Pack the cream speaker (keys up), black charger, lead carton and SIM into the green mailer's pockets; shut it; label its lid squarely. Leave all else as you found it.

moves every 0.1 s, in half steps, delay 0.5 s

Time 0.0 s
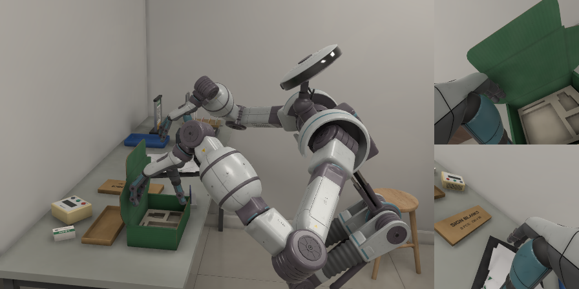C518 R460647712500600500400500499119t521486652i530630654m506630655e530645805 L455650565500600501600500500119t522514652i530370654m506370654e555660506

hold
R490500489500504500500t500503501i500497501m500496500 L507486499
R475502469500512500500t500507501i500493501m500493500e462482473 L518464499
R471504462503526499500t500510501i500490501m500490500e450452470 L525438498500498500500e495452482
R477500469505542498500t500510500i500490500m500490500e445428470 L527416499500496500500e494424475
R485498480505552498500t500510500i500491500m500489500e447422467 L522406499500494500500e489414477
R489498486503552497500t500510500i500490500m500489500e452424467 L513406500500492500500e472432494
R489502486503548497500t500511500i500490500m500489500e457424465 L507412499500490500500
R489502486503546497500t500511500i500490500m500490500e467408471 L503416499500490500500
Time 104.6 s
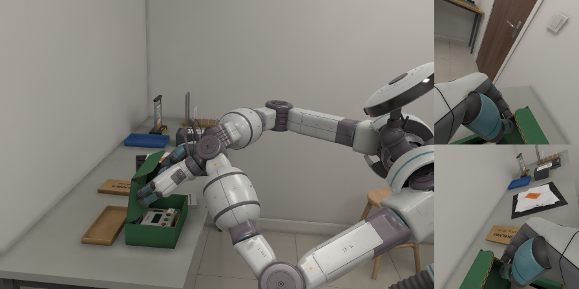C518 R452647620420556479490523597000t521547652i528566653m506567653e564614695 L443645565429556543537477590000t522452652i528432653m506432653e543674487

R521540497513490535500e548598511 L522540501497512536500
R518538499518486533500e554590512 L516540499493514534500
R515536500520486529500e554580512 L514538498492516532500e554528455
R513530501518486524500e550564512 L510532498492514527500e555538472
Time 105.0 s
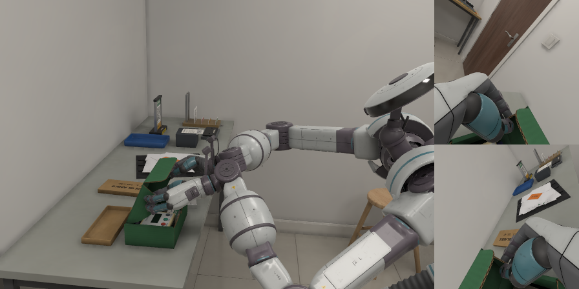C518 R458652619408535481485515598000t522547652i528566653m506567653e569639697 L450650564417534544542485590000t522452652i528432653m506432653e553685478

R509522500512490517500e535542510 L507524499493510519500e541534488
L502514501e520516494
R502506496t501527489m501493497 Le507502494
hold
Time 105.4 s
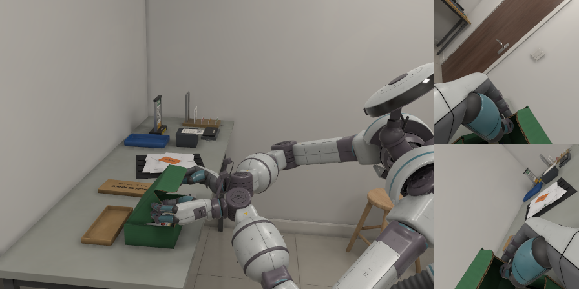C518 R463658619403514478478500598000t522547652i528567653m506566653e578660699 L454656562413514548548500587000t521451652i528432653m506432652e564692468

Rt501525489 L499506502498504499500
R499504497500496500500t500512496i501492498m500497499
R497504497500494500500t500500499i500499500m499500500e512512503
R495502496502492501500t500499500i499500500e514518502
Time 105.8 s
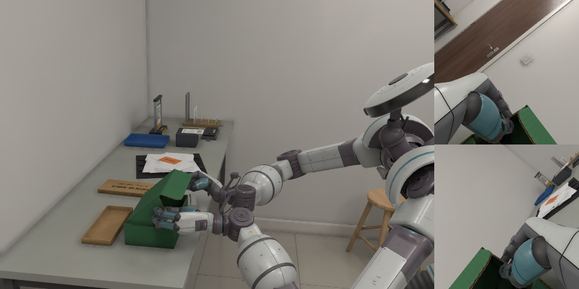C518 R465662619404505474474489596000t522547652i528567653m506566653e585669700 L456660561415504552552511585000t522452652i528432653m506432652e572698465

R494502495502492501500t500501500e513518500
R503502493e516524499
R521502492t500502499i500500499m500501499e524536496
R542500491500496500500t500498499i501502499m501504499e537548497
